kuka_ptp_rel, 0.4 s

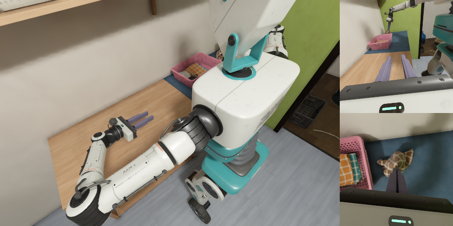R joints 90 69 -95 46 -86 62 -1, 543 -700 136, 38 -15 -91, -37 -93 0, 3. L joints 39 82 -63 104 163 -60 -107, 377 208 178, 7 -97 -24, -100 -7 0, 33. Torso joints 370. Base. Camera -118 419 773, 54 -38 -75, -66 -75 -9

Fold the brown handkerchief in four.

R: PTP_REL {A1 7.73, A2 3.78, A3 2.37, A4 2.12, A5 -2.76, A6 10.21, A7 -1.42}
R: GRIP(5.4)
L: PTP_REL {A1 0.03, A2 -0.11, A3 0.00, A4 -0.11, A5 -0.06, A6 -0.04, A7 0.08}
